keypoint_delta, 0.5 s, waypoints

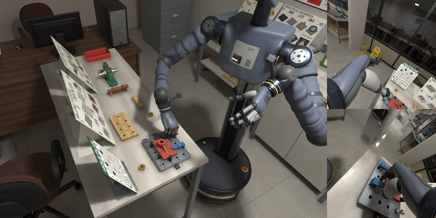R 70 934 819, -3 100 -2, 51 -1 -86, 11, tips 15 29 125, 15 64 126, 7 45 63, -10 42 56, -22 41 51. L 261 558 612, -82 56 13, 16 1 99, 96, tips 15 12 123, 21 -106 124, 4 -106 125, -13 -107 122, -28 -104 102. Camera 995, 2 68 73, 100 -3 0

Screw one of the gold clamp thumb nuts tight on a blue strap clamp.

R500468500494501510506501489t500492500i500509500m499500507r500499507l501498506 L500500500
